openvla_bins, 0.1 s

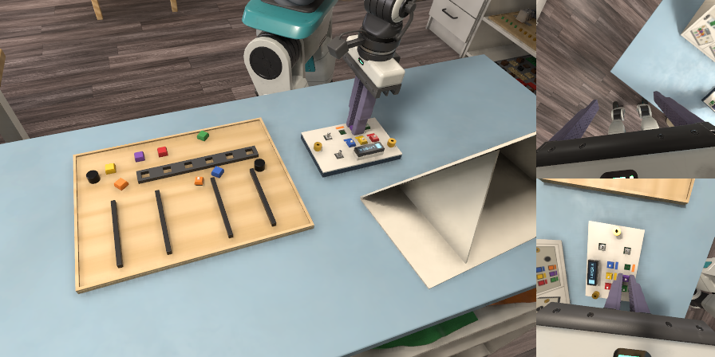R 180 -111 787, -3 65 76, -31 -73 61, 14. L 510 -468 840, -3 65 76, -41 68 -60, 128. Base. Camera 552, 3 -65 -76

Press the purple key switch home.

128 130 130 128 128 128 15 128 128 128 128 128 128 255 128 128 128
